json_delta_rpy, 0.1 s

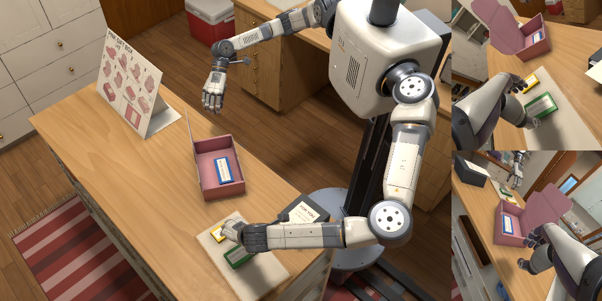R 467 -289 976, 14 22 -97, 54 80 26, 34, tips 15 23 124, 21 71 125, 4 72 125, -12 71 122, -27 74 109. L 570 247 934, 0 0 -100, -26 97 0, 78, tips 15 0 124, 21 -93 125, 4 -94 125, -13 -93 122, -28 -94 107. Base. Camera 732 832 2092, -15 -62 -77, -95 32 -7

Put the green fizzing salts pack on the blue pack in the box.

{"left": {"position": {"x": -0.3, "y": 1.1, "z": -17.3}, "grip": 0.78, "middle": {"middle_x": 0.5, "middle_y": 1.2, "middle_z": 0.0}}}
